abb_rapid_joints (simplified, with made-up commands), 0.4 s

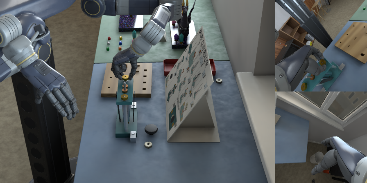R joints 93 93 -40 90 95 -102 1, 362 -471 386, 0 0 -100, 100 0 0, 96, tips 15 -12 123, 21 106 124, 4 106 125, -13 107 122, -28 104 102. L joints 15 88 -83 90 126 -101 -94, 309 16 183, 0 0 -100, 100 9 0, 19, tips 16 -30 124, 24 -64 125, 6 -65 125, -10 -42 56, -22 -42 51. Torso joints 545. Base. Camera 1014 -1256 1100, -38 73 -56, 90 44 -3
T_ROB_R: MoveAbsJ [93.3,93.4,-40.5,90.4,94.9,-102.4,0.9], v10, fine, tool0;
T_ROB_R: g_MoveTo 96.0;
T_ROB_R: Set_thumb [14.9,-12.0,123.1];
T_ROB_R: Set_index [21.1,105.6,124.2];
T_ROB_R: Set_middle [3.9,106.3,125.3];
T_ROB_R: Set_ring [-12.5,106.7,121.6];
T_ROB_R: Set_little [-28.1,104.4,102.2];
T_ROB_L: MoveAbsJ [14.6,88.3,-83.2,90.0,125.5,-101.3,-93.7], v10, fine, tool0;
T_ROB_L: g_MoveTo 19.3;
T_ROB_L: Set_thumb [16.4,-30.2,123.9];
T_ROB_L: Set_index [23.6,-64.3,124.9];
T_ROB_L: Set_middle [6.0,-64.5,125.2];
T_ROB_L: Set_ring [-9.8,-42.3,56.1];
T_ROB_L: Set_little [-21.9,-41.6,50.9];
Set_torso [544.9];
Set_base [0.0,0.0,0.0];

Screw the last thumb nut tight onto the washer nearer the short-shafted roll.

T_ROB_R: MoveAbsJ [93.4,93.2,-40.5,90.6,94.9,-102.4,0.9], v10, fine, tool0;
T_ROB_L: MoveAbsJ [27.1,88.8,-83.7,100.1,124.6,-83.1,-70.2], v150, fine, tool0;
T_ROB_L: g_MoveTo 23.9;
T_ROB_L: Set_thumb [15.7,-27.5,124.1];
T_ROB_L: Set_index [23.4,-66.8,125.2];
T_ROB_L: Set_middle [6.0,-66.6,125.2];
T_ROB_L: Set_ring [-9.9,-41.2,56.0];
T_ROB_L: Set_little [-21.6,-41.6,50.9];
Set_torso [546.1];
Set_base [0.0,-0.1,0.0];
